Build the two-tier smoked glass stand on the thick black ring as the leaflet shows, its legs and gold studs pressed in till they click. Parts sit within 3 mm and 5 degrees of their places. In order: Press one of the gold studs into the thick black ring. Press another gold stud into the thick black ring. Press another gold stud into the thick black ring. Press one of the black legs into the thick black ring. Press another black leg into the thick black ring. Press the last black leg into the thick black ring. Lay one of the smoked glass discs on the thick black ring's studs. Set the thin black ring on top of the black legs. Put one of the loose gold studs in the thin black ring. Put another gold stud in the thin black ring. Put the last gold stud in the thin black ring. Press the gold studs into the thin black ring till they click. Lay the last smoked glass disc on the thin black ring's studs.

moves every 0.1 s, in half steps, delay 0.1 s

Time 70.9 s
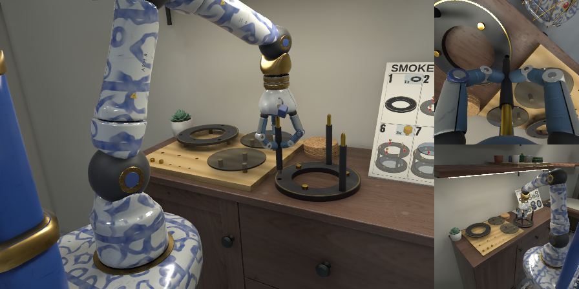C519 R535586471500600501413500550010t500487632i511506632m488507632e473491429

R498520502
R500516500
R500516500
R500516500
R500512500
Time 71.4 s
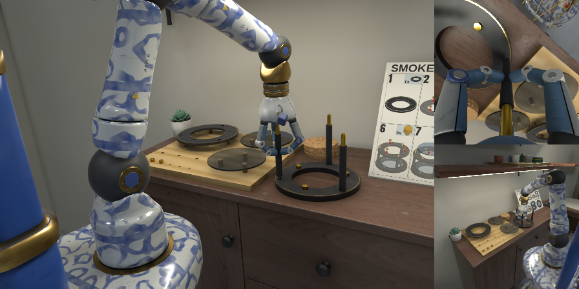C519 R534591471500600501413499550010t500487632i511506632m488507632e475491430

R500508500
R500504500
hold
hold
R500510500
R500518500
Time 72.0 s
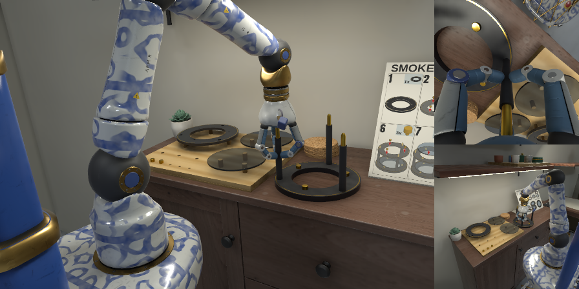C519 R534593471500600501413500550011t500487631i511507632m488507632e475492431

R500524500
R500530500t500525477i469482461m531482461
hold
R500528498
hold
hold
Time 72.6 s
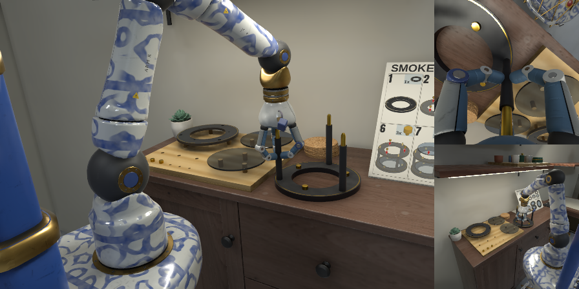C519 R534594472501600501413500550011t500488630i511507631m488507631e476492431

R500510500
R500496500
R500494500
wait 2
R500498498t500514489i480488482m520488482
R500500498t500499500i499500500m501500500
